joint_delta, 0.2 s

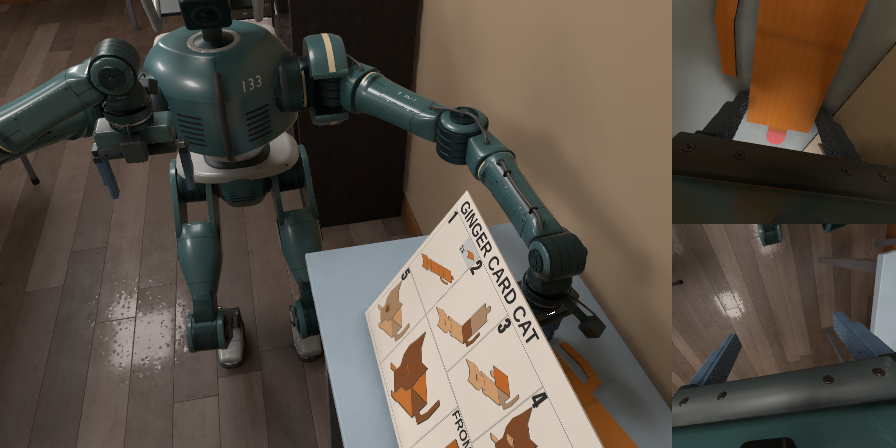R joints 104 34 -64 114 -64 115 -91, 332 -119 231, 0 0 -100, 0 100 0, 110. L joints 91 41 -95 38 94 -88 11, 594 455 12, 0 0 -100, 25 -97 0, 79. Torso joints 255. Base. Camera 1077 67 799, -72 11 -68, 17 99 -2

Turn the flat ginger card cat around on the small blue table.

R500500500499500500500500 L499500500500500501500494 B500500500
